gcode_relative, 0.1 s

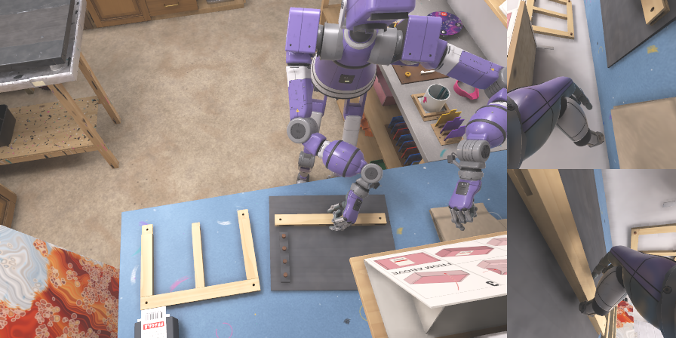R 562 -3 29, 11 -69 -72, 99 16 0, 31, tips 15 15 124, 15 79 125, 6 43 74, -10 40 66. L 560 400 167, 45 55 -71, -77 63 0, 32, tips 15 -15 124, 15 -79 125, 6 -43 74, -10 -41 66. Base. Camera 1067 -157 1230, -49 -12 -87, -16 99 -4

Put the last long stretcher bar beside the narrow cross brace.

T1 G91 G1 X-0.3 Y-0.5 Z-1.1 A0.0 B0.0 C0.0 S24.7
T1 M100 (thumb) 0.0 2.0 0.0
T1 M100 (index) 0.0 -2.0 0.0
T2 G91 G1 X0.0 Y0.0 Z0.0 A0.0 B0.0 C0.0 S31.8
